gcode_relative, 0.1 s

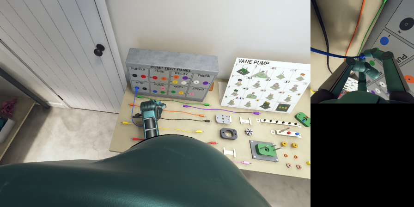R 507 138 907, 78 -4 -63, 63 -2 78, 20, tips 0 29 104, 12 7 149, -11 6 149. Base. Head 18 61. Camera 93 21 1688, 47 16 -87, 32 -95 0

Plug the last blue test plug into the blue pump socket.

G91 G1 X5.5 Y8.6 Z1.0 A0.0 B0.0 C2.9 S5.5
